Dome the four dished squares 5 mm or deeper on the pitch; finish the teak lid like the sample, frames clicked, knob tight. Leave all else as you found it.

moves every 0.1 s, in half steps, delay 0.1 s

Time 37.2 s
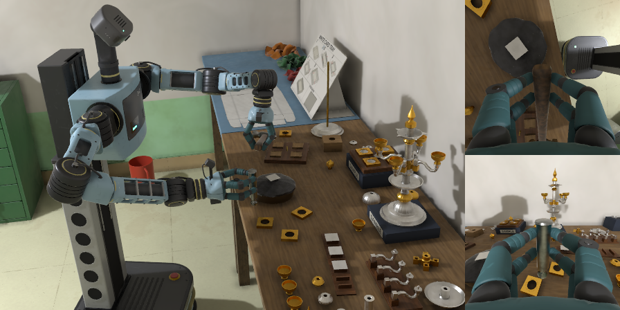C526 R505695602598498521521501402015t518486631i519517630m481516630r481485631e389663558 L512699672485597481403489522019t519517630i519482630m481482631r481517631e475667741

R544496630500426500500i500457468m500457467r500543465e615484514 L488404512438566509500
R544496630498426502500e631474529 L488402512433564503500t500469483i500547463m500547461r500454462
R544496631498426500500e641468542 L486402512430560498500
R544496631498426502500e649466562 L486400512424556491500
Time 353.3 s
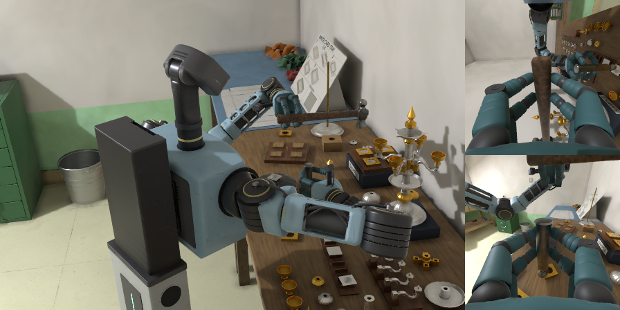C526 R545693597462502592592498538014t518486631i519517630m481516630r481485630e568659477 L537658626519503402503600504019t519517630i519482630m481485630r481519630e465695656

L555434494526468530500
L580434491531460537500
L603454488536454544500
L611482487538450546500
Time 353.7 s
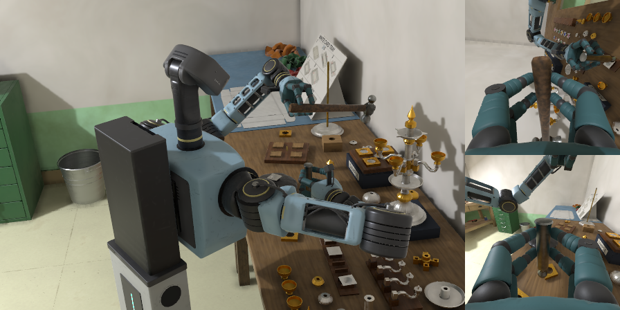C526 R545692597462502592592498538014t518486631i519517630m481516630r481485630e568659477 L548649625533523408482597517019t519517630i519482630m481485630r481519630e469685659

L597524487540448546500
L572562490540448546500
L543598494542448546500
L523622495542448548500
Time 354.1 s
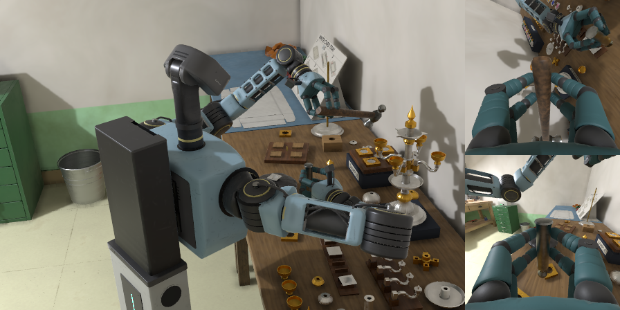C526 R545693597462502592592498538014t518486631i519517630m481516630r481485630e568659477 L564655623545553428449581528019t519517630i519482630m481485630r481519630e477671658

L512636498542448548500e497496504
L511640495542448548500i499545465e509494495
L511640495542450548500e523496483
L511640493542450548500e541494469
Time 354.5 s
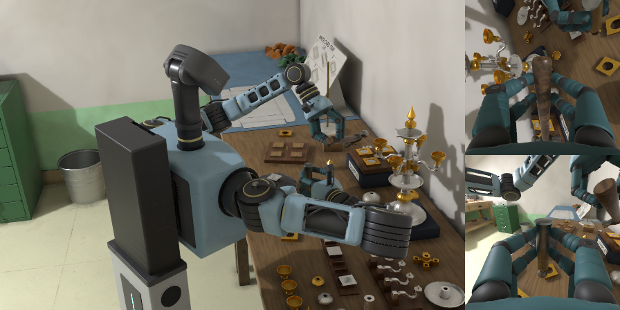C526 R545692597462502592592498538014t518486631i519517630m481516630r481485630e568659477 L567678623542580457420555524019t519517630i519482630m481484630r481519630e477670659

L511640493542452548500e551498457
L513640494542452548500e565496441
L513638496542452548500e572502423
L513634496540454546500e576504408
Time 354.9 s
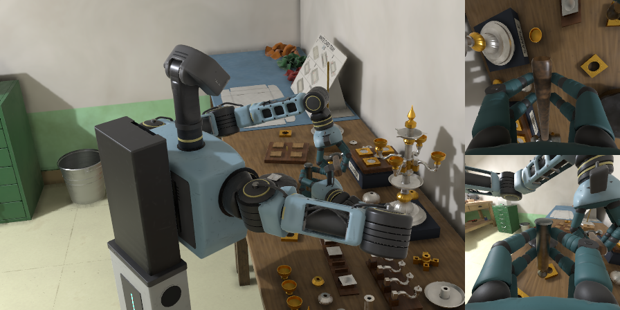C526 R545693597462502592592498538014t518486631i519517630m481516630r481485630e568659477 L570703623524596486403525507019t519517630i519482630m481484630r481518630e484670652

L509612495535460539500e570502405
L505584497528470530500
L500546498520482517500
L498520500
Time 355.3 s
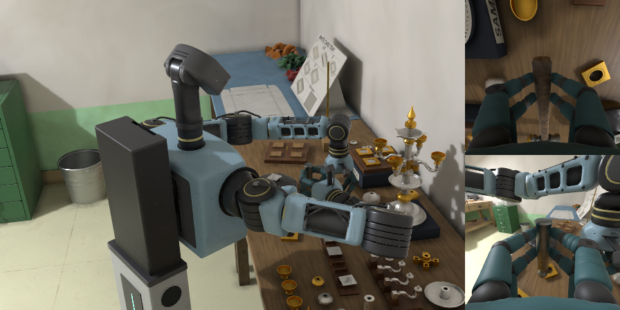C526 R545693597462502592592498538014t518486631i519517630m481516630r481485630e568659477 L572722623502600505401503488019t519517630i519482630m481484631r481518630e495671638

hold
hold
hold
L496516499506500503500
L496534499
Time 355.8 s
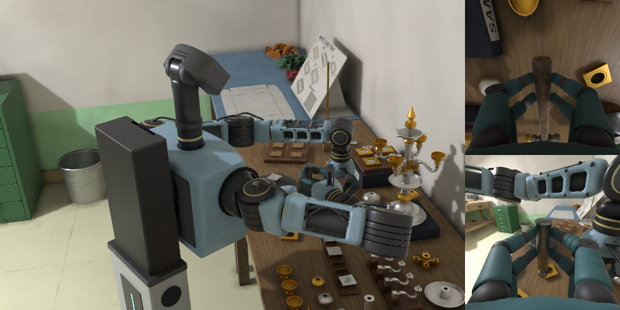C526 R545693597462502592592498538014t518486631i519517630m481516630r481485630e568659477 L572724623500600508401501486019t519517630i519482630m481484631r481518630e496671635

L496544499506500503500
L496542499
L494528499
hold
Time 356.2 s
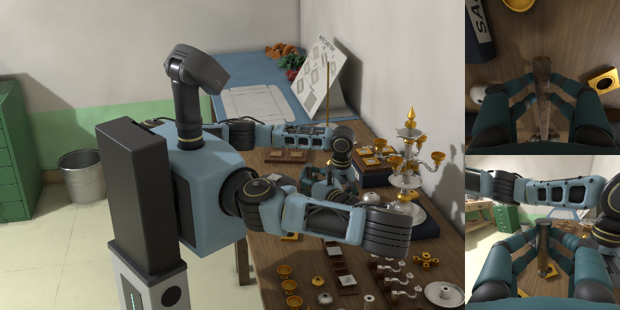C526 R545693597462502592592498538014t518486631i519517630m481516630r481485630e568659477 L572730623499600509401500486019t519517630i519482630m481484631r481518630e497674633

L496500499
L496498499504500501500
hold
hold
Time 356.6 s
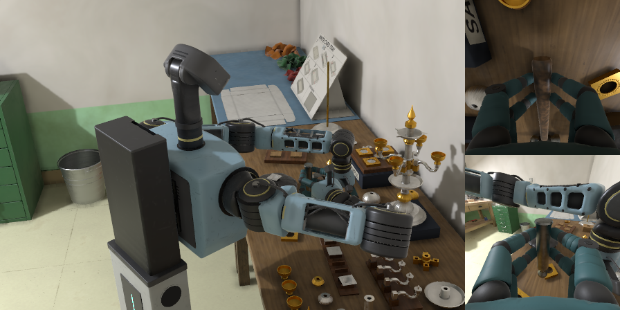C526 R545692597462502592592498538014t518486631i519517630m481516630r481485630e568659477 L571732623499600509401500486019t519517630i519482630m481484631r481518630e497674633

hold
L496502499
L496506499i499545466m499545464r499452458
L496508501
L496508501
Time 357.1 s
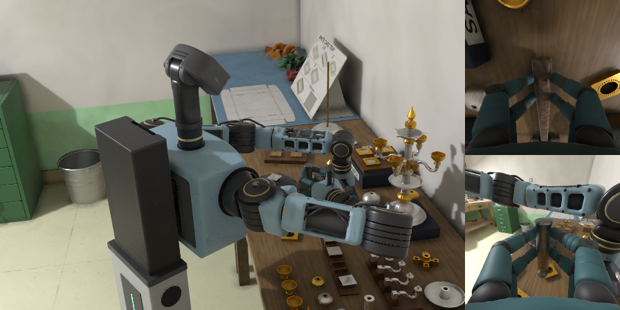C526 R545693597462502592592498538014t518486631i519517630m481516630r481485630e568659477 L571733623499600510401500486019t519517630i519482630m481484631r481518630e497675632

L496508501
L496506499
hold
L496496499500500498500
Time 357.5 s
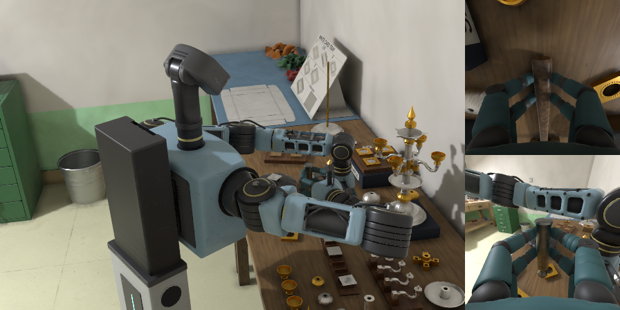C526 R545692597462502592592498538014t518486631i519517630m481516630r481485630e568659477 L571734623498599510401500486019t519517630i519482630m481484631r481518630e497675632

hold
hold
Li499545466m499545463r499452458
hold
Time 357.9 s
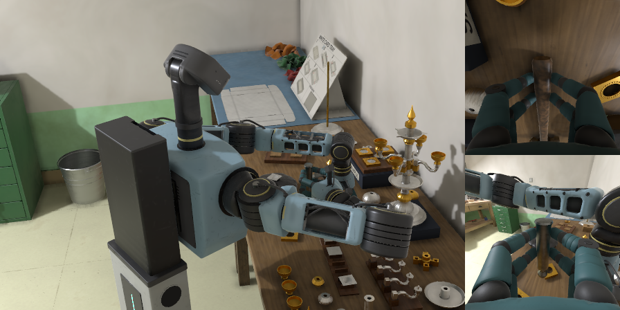C526 R545693597462502592592498538014t518486631i519517630m481516630r481485630e568659477 L571734623499599510401500487019t518517630i519482630m481484631r481518630e496675633

hold
L496496499501500496500
hold
hold
hold
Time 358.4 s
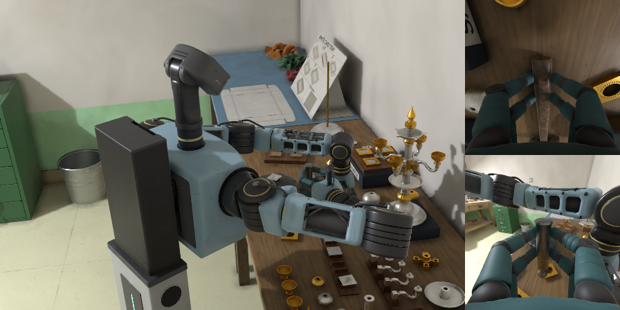C526 R545693597462502592592498538014t518486631i519517630m481516630r481485630e568659477 L571734623500599510401502487019t518517630i519482630m481484631r481518630e496676634

hold
L498500500500500502500t500482493i499529486m499530484r499468482
Lt500498499i500503499m500503499r500497499
L496500499500498502500t500502500i500498500m500498500r500502500
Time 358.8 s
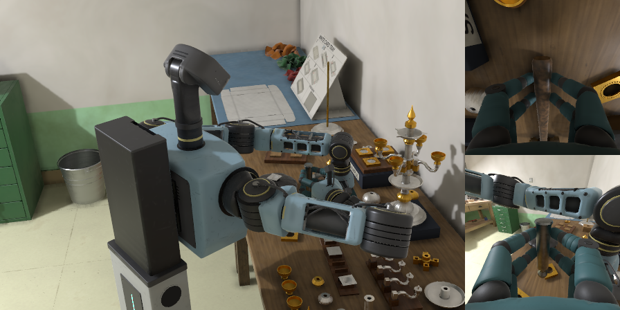C526 R545693597462502592592498538014t518486631i519517630m481516630r481485630e568659477 L571734623500599510401501488020t518517630i519482630m481483631r481518630e496676633

L496498501t500504500i500497500m500497500r500504500
Lt500508500i500493500m500491500r500508500
Lt500509500i500491500m500490499r500508500
Lt500506501i500494501m500493500
